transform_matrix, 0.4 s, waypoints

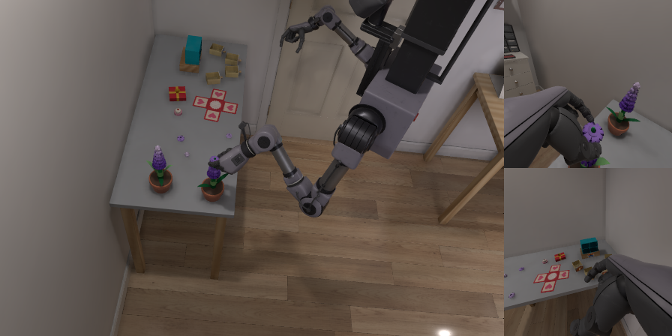R 551 -356 1003, -8 64 -77, 100 3 -8, 45, tips 15 5 124, 24 87 126, 5 44 74, -11 40 66, -27 37 59. L 449 398 1003, 64 -9 -77, -5 -100 7, 22, tips 15 -19 125, 22 -67 126, 5 -44 63, -12 -42 56, -28 -39 52. Base. Camera -53 1222 2296, 23 -55 -80, -84 -53 11
right matrix: 0.029 0.996 -0.082 0.551 0.771 0.030 0.636 -0.356 0.637 -0.082 -0.767 1.003; gripper: 0.045; thumb: 0.015 0.005 0.124; index: 0.024 0.087 0.126; middle: 0.005 0.044 0.074; ring: -0.011 0.040 0.066; little: -0.027 0.037 0.059
left matrix: 0.771 -0.052 0.635 0.449 0.007 -0.996 -0.090 0.398 0.637 0.074 -0.767 1.003; gripper: 0.022; thumb: 0.015 -0.019 0.125; index: 0.022 -0.067 0.126; middle: 0.005 -0.044 0.063; ring: -0.012 -0.042 0.056; little: -0.028 -0.039 0.052
base: 0.000 0.000 0.000

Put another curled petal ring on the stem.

right matrix: 0.029 0.996 -0.082 0.551 0.771 0.030 0.636 -0.357 0.636 -0.082 -0.767 1.003; index: 0.024 0.088 0.126; middle: 0.005 0.044 0.073; little: -0.027 0.038 0.059
left matrix: 0.770 -0.052 0.636 0.448 0.007 -0.996 -0.090 0.397 0.638 0.074 -0.766 0.968; gripper: 0.006; thumb: 0.017 -0.031 0.123; index: 0.021 -0.055 0.122; ring: -0.011 -0.041 0.057; little: -0.027 -0.039 0.052
